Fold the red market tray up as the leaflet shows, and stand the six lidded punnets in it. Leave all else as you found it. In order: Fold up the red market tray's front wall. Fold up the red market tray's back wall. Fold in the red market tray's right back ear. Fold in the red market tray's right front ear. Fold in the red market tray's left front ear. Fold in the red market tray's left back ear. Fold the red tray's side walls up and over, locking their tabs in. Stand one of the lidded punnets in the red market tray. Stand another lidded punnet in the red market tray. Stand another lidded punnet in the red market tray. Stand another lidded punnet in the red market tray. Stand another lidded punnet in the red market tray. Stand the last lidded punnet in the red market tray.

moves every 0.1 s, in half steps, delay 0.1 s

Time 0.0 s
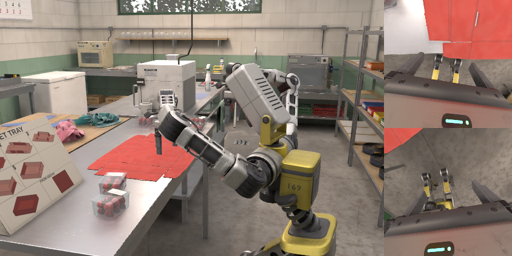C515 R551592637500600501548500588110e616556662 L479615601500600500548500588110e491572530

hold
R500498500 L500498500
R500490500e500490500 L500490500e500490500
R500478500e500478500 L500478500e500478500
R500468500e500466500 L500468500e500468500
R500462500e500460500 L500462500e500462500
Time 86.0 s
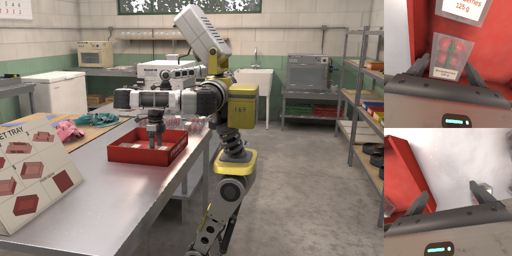C515 R469610746500600500526500597100e540549751 L462628648500600501524500597086e442559581

R539500521500498500503 L496404488500490498503
R537500521 L480430462500466498500
R537500519 L468462436498440500500
R537500519 L462484423498428500500e502484417
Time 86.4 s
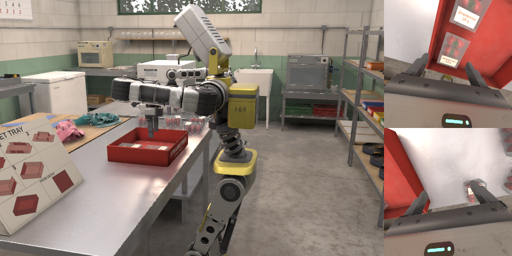C515 R478610750500600500525500597103e548553752 L460610643500600500507500600089e442549575

R537500519 L460496421500426500505e507488412
R537500521500498500500 L460500421500426500500e512494413
R537500521 L460502419500426500500e518498415
R537500519 L460500419500426500500
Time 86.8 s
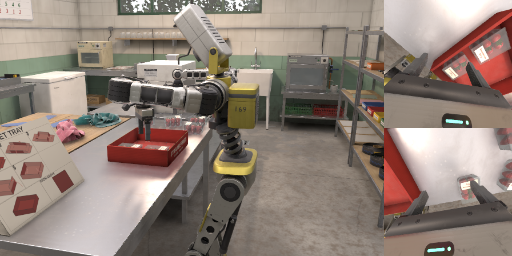C515 R486609754500600500524500597103e557556751 L451609626500600500453500588094e444546556

R537500519 L462500421500426500504
R537500521 L462500421498426500500
R537500521500498500500 L460500421498426500500
R535500519 L460500421500426500500
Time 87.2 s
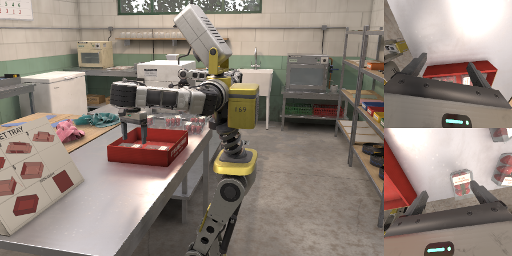C515 R495610759500600499524501597103e566562749 L442609606500600500410500544098e451548535

R535500519 L460500421500428500500
R535502519 L460502421500428500500e539504446
R535506517e525522488 L460500421500426500503e539500452
R529512516502498500500e523524489 L462500421500426500500
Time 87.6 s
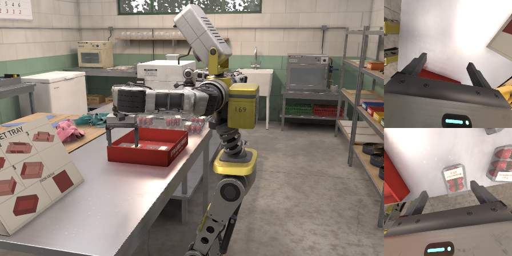C515 R501610763500600499524501597103e570564747 L434609591500600501400500497098e458549524

R522518513 L462500421500426500500
R515522508 L460500421498426500500
R511526504 L460500421498428500500
R507526503 L460500421500428500500
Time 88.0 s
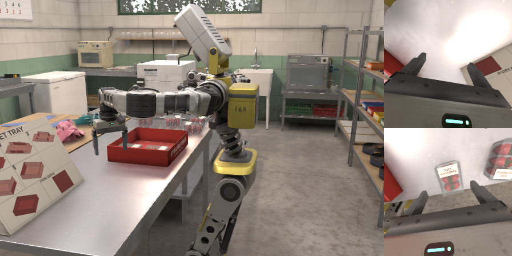C515 R506615765500600500523500597103e575568745 L425609572500600500421500439101e468551514

R502524502 L460500421500426500500
R500524500 L460500421500426500500
R500522500 L463500425498432500500
R500516500 L476500449498454500500
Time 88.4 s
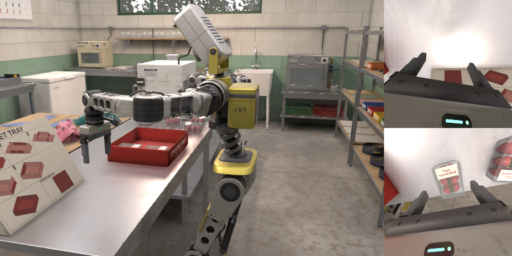C515 R506620765500600500523500597103e575568745 L416609555500600500464500407101e473553509

R500508500 L488500475500478500500
L497500492500492500500
hold
R500500500 L500500502
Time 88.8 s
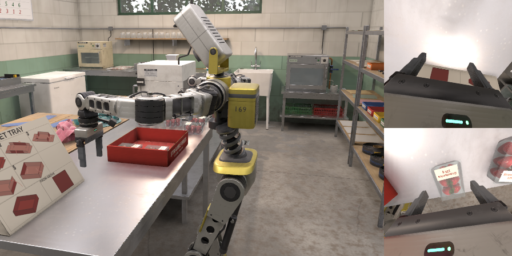C515 R506621765500600500523500597103e575568745 L415609551500600500474500403101e474553509

hold
hold
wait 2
L500500502
hold
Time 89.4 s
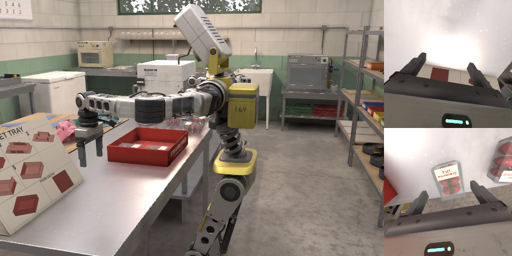C515 R506621765500600500523500597103e575568745 L415609551500600500474500403101e474553509

hold
hold
R505528503
R509558505500498500497
R509566505
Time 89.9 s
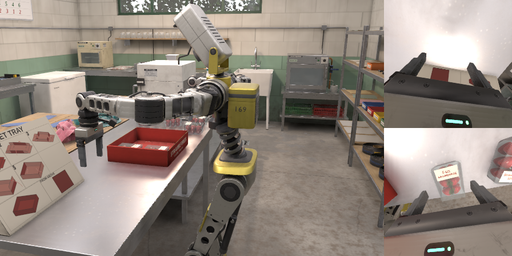C515 R507623766500600500523500597103e576568745 L415609552500600500474500403101e473553509

R504554501
R500530500500500500500
R500510500
hold
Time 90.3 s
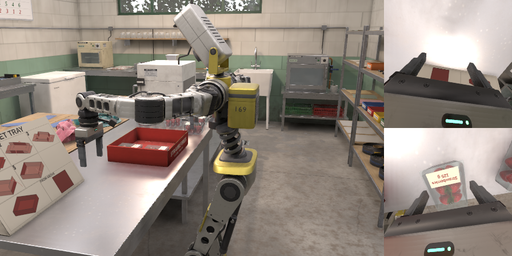C515 R508634766500600500522500598100e575567745 L415609552500600500474500403101e473553509

R500500500500500500483
hold
R498502500
hold
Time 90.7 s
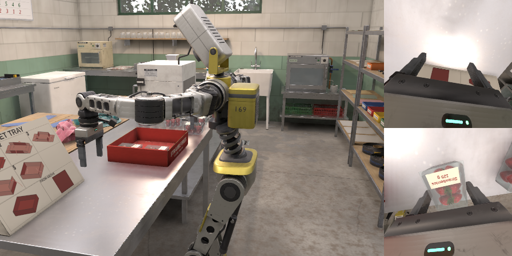C515 R508634766500600500522500598083e575567745 L415609552500600500474500403101e473553509

hold
R500500498500500500496
hold
R500502500
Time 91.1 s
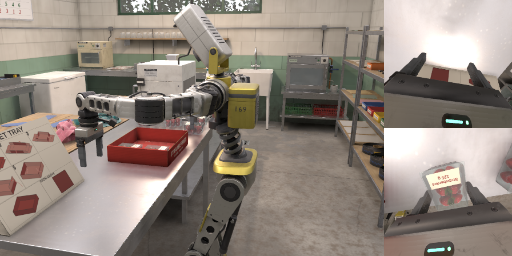C515 R507635766500600500522500598081e575567745 L415609552500600500474500403101e473553509

hold
hold
R500460500
R500418500
R500398500
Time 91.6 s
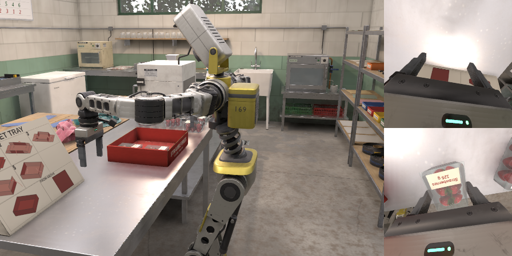C515 R507629766500600500522500598081e576567745 L415609552500600500474500403101e474553509

R497400496
R481412479
R461428455
R439458430
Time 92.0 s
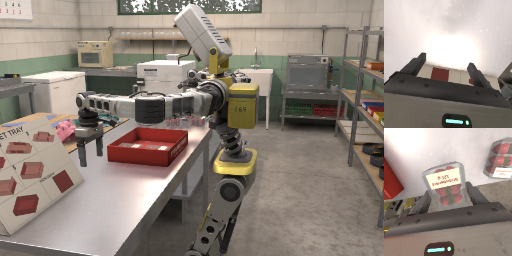C515 R504607761500600500522500598081e573565746 L415609552500600500474500403101e473553509

R424486412
R421500402
R419502403498502500500
R419500403
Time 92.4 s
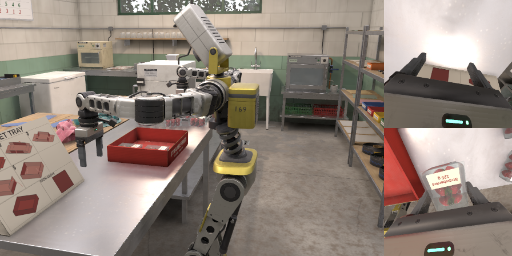C515 R489606744500600501522499598081e563559750 L415609552500600500474500403101e473553509

R419500403e402452506
R419500403
R417498403500502500500
R417500403
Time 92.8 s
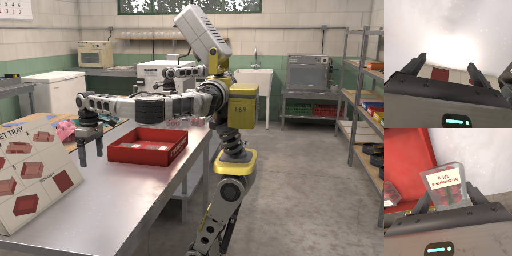C515 R472606723500600500523500597081e541549751 L415609552500600500474500403101e473553509

R417500403
R419500403e388470456
R417500403498502502500e391474445
R417500403e396482436
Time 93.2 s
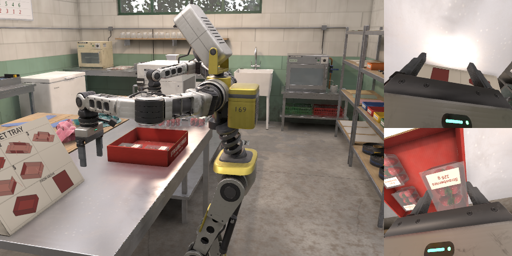C515 R452606700501600500524500597081e510541741 L415609552500600500474500403101e473553509

R419502405e403492431
R430516419e418504435
R446530437
R469526466
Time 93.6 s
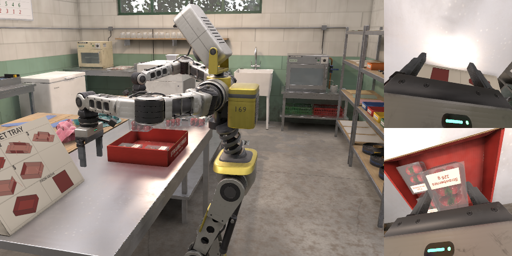C515 R439608684501600500524500597081e495540730 L415609551500600500474500403101e473553509

R488514490
R498506502
hold
hold
